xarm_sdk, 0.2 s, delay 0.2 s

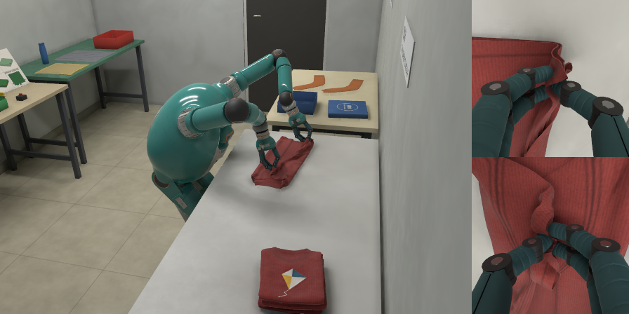R 412 -111 40, 27 1 -96, -96 -1 -27, 0, tips 0 -6 147, 12 6 147, -12 7 147. L 511 204 42, 48 -1 -88, 87 -1 48, 0, tips 0 7 145, 12 -5 146, -12 -6 146. Base. Camera 850 -1799 997, -30 83 -46, 95 32 -4
right.set_servo_cartesian([412.2, -111.4, 39.8, -164.1, 0.3, -89.5])
right.set_gripper_position(0)
right.move_thumb(0.0, -5.8, 146.7)
right.move_index(11.5, 6.0, 146.8)
right.move_middle(-11.5, 6.7, 147.1)
left.set_servo_cartesian([510.6, 204.3, 42.5, 151.0, 0.3, 89.3])
left.set_gripper_position(0)
left.move_thumb(0.0, 7.4, 145.3)
left.move_index(11.5, -5.1, 146.4)
left.move_middle(-11.5, -5.7, 146.4)
base.move(0.0, 0.0, 0.0)

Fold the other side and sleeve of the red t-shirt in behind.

right.set_servo_cartesian([401.3, -111.5, 42.7, -166.3, 0.3, -89.6])
right.move_thumb(0.0, 23.2, 128.1)
right.move_index(11.5, -15.4, 135.3)
right.move_middle(-11.5, -14.9, 135.6)
left.set_servo_cartesian([510.9, 204.3, 42.8, 151.0, 0.3, 89.3])
left.move_thumb(0.0, -18.9, 129.3)
left.move_index(11.5, 15.5, 135.4)
left.move_middle(-11.5, 14.2, 135.5)
base.move(0.0, -0.1, 0.0)
